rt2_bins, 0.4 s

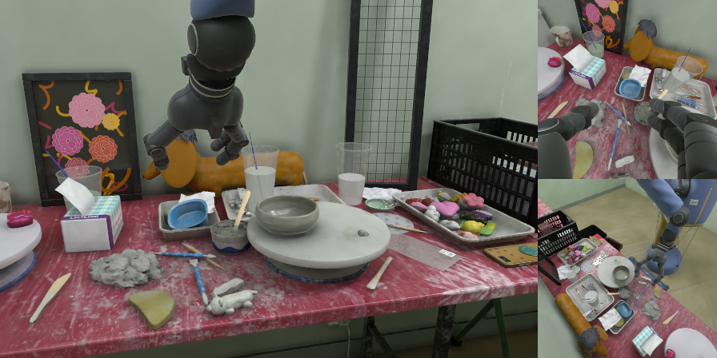R 786 -575 232, 52 -47 -71, -61 -79 8, 80, tips 0 -58 177, 15 45 178, -15 45 178. Camera 378 -16 409, 41 -86 -31, -90 -43 0

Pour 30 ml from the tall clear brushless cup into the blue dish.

0 147 88 89 131 153 104 142 128 133 128 128 125 128 128 125 128
